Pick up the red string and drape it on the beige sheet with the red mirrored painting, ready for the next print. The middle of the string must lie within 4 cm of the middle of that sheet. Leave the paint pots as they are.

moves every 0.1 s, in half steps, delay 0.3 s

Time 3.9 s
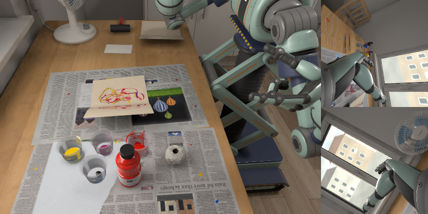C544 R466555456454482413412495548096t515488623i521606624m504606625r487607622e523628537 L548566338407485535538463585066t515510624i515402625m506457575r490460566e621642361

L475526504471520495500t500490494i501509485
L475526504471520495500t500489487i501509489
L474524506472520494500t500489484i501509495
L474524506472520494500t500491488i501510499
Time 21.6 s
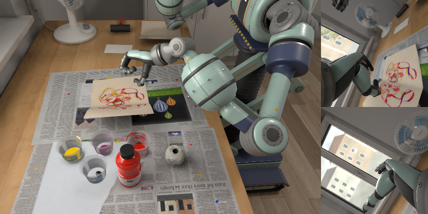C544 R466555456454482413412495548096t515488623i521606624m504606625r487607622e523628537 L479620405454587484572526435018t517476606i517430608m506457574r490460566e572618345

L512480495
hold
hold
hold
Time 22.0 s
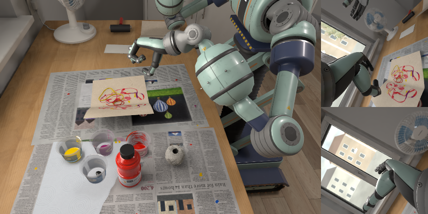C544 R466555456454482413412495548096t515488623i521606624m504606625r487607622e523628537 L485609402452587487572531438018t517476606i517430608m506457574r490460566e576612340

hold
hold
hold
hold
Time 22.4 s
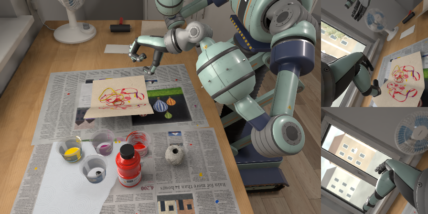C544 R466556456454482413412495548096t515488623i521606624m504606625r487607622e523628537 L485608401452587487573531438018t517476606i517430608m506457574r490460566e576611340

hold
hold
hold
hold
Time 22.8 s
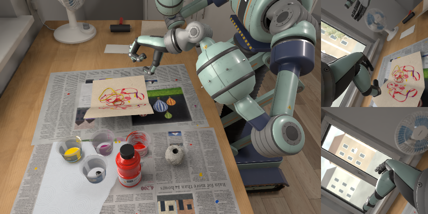C544 R466555456454482413412495548096t515488623i521606624m504606625r487607622e523628537 L485608401452587487573531438018t517476606i517430608m506457574r490460566e576611340

hold
hold
hold
hold
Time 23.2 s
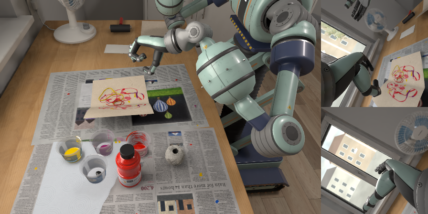C544 R466555456454482413412495548096t515488623i521606624m504606625r487607622e523628537 L485608401452587487573531438018t517476606i517430608m506457574r490460566e576611340

done
